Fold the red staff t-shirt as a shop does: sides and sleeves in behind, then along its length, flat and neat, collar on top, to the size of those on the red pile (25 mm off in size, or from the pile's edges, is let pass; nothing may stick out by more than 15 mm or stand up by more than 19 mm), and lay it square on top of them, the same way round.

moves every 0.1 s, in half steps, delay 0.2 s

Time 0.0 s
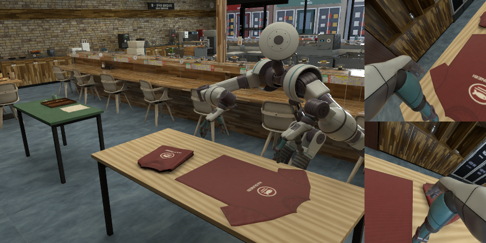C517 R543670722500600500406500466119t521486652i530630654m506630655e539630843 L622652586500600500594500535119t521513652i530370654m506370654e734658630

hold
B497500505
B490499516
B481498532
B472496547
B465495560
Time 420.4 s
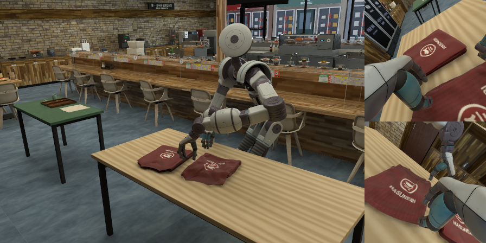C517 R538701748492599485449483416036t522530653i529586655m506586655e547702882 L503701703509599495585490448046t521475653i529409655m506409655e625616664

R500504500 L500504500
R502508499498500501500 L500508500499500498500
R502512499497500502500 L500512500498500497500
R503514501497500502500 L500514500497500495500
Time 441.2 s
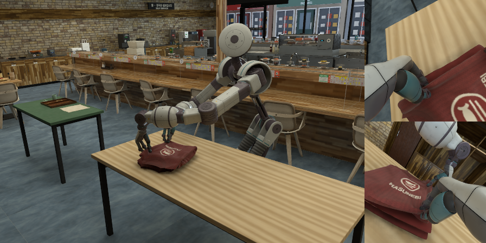C517 R464705787481593470452464420000t520545654i531562655m506563654e523674933 L431705743542587475575451455002t522457654i529433655m505435655e534633714

hold
hold
hold
hold
hold
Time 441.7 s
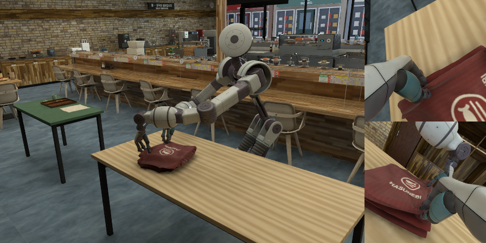C517 R463705787481593470452464420000t520545654i531562655m506563654e523673933 L430706744543587474574450455002t522457654i529433655m505435655e533634715

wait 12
R498500501 L497500502
R495502503 L495500503
R494502506 L492500505
R494504506 L489502509
R494504506 L489504509
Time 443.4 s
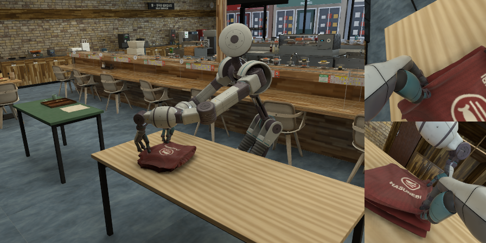C517 R462706788481593470452464420000t520545654i531562655m506563654e523673934 L429706744543587474574450455002t522457654i529433655m505435655e532633716

R494504506 L491504508
R494504506 L490504507
R496506505 L490506507
R495508503 L492508505
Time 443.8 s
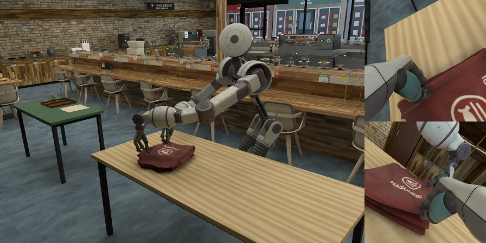C517 R461706789481593470452464420000t520545654i531562655m506563654e523673934 L427707746543587474574450455002t522457654i529433655m505435655e530634719

R495508503 L492508505
R497506502 L493508504
R498506504 L495506503
hold
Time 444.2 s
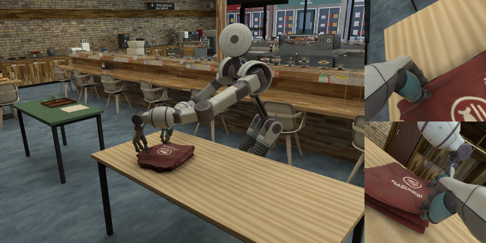C517 R460708790481593470452464420000t520545654i531562655m506563655e523673935 L426709747543587474574450455002t522457654i529433655m505435655e529634722

L498502501
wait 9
L497502502
R498502501 L495500503
R497502502 L493500504
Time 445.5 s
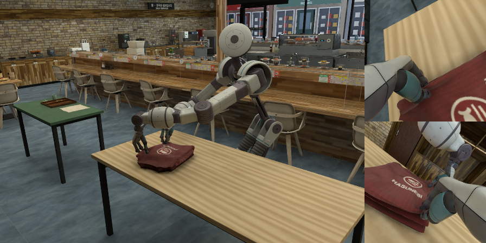C517 R460708790481593470452464420000t520545654i531562655m506563655e523673935 L426709747543587474574450455002t522457654i529433655m505435655e529634723

L492500505
R496502501 L492500505
L491500504
L492500503
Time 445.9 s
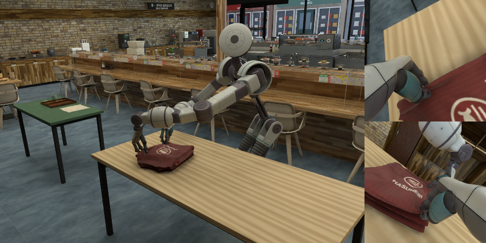C517 R460708790481593470452464420000t520545654i531562655m506563654e523672935 L424709749543587474574450455002t522457654i529433655m505435655e527634724

R498502501 L495500503
L497500502
hold
hold
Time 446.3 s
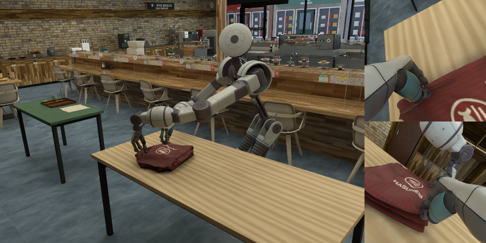C517 R460708790481593470452464420000t520545654i531562655m506563654e523672935 L423709749543587474574450455002t522457654i529433655m505435655e527634725

hold
R502500506t506536484i497478490m501491495 L496500501t504464485i499522490m501511494
R505500511t503517493i499499499m500504498 L494500502t501486494i500502497m500495498
R505502511502500499500t502493498i499516500m500519500 L493500504t499513499i499481499m500477500
R504502507t502484499i499523500m500515499 L493502504501500502500t498523500i498478500m501473500
R502500503502500499500t502479501i499523498m500518500 L493502504t499526500i498474499m501478499
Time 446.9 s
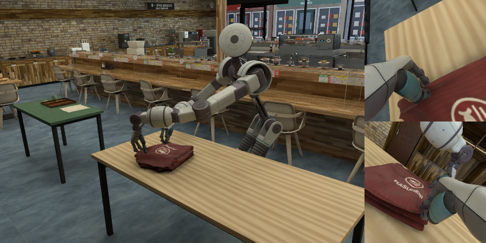C517 R460708792481594470452465420001t519547652i530566656m506571654e523672937 L423709750543587474574450455009t522456653i531428655m505426655e526633727

R502500503503500498500t500488501m500509501 L495502503t500514500i499486500m500491499
R502500503i500505500m500505501 L493500504501500502500t500503500i499495500
R502500503t500501500i500499500 L492500503
R502500503502500499500t500501500e493492504 L493502504
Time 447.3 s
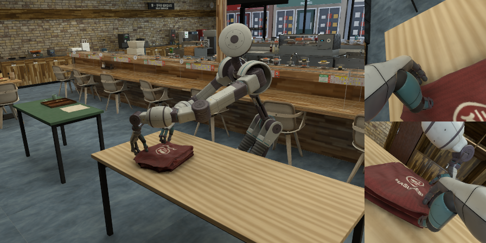C517 R461708793482594472451467419039t521529653i530588654m506587655e523671937 L421709751542587475575451455055t521480653i530405655m506405654e525633728

R502500503 L493502504
R502500503502500499500 L492502505501500502500
R503502505 L492500505
R502500503502500499500 L493500504
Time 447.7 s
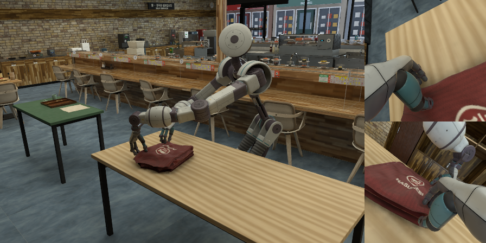C517 R461708794483595473451468419037t521529653i530587654m506587655e522670938 L419709752541588476575452455053t521479653i530406655m505405654e524633730

R502500503503500498500 L492500505
R502500503 L491502504499500503500
R503500505 L491502504
R502500503502500499500 L493500504501500502500
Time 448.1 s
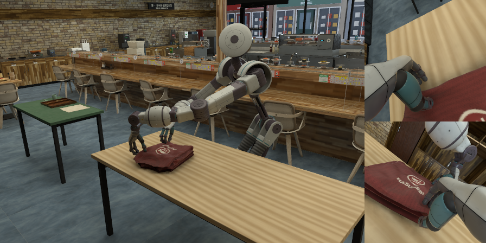C517 R462708795484595474451470418037t521529653i530587654m506587655e522669938 L417710753540588476576453455053t521479653i530406655m505405654e523633732

L492498505
R500500500502500499500 L492500505
R500500500503500498500 L493500504501502502500
L495498503
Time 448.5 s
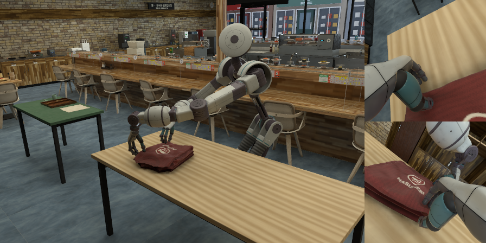C517 R462708795484596475451471418037t521529653i530587654m506587655e521669938 L416710754540588476576453455053t521479653i530406655m505405654e522633734

L496498501501500502500
hold
hold
hold
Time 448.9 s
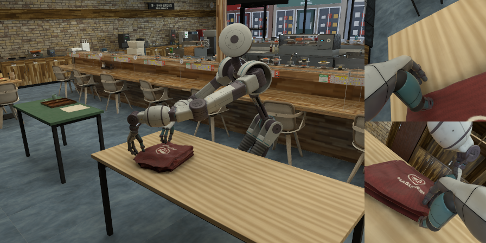C517 R462708795485596476450472418037t521529653i530587654m506587655e521669938 L415709754539589477576455454053t521479653i530406655m505405654e522633734

Rm500499500
R500498500 L500498500t500496500i500503500m500502500
R500496500502500499500 L498492501t500498500i500501500m500501500e499488496
R500492500 L497484499501500502500t500491499i500505499m500502500
R503486501 L496476498502500503500t500498500i500502500
R503482501 L497472499502500503500t500498500i500502500
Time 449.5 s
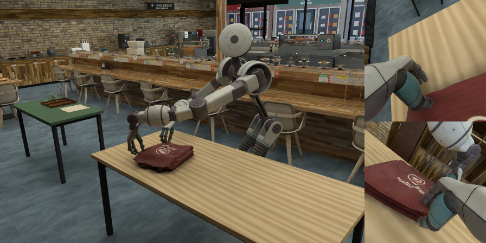C517 R462707795486596477450473418036t521529653i530587654m506586655e520668938 L414707754538589477576455454045t522473653i530409654m505407654e521631733

R501478502 L497464499502500503500t500492498i500506499m500503499
R499478506502500499500 L499462498503500505500t500501500i501500500m500502500
R497480507 L506462494505500508500i500499500
R496482505502500499500 L514464488508500512500
